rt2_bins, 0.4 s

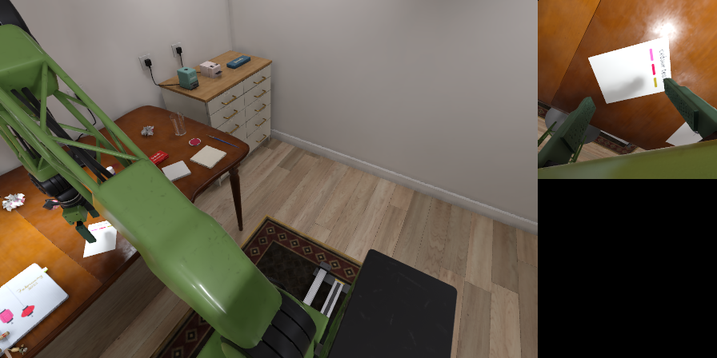R 801 -18 79, 0 0 -100, 78 -63 0, 104. Base. Camera -17 125 852, 38 -61 -70, -85 -52 0

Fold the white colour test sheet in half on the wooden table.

0 129 129 108 128 128 128 10 128 128 128
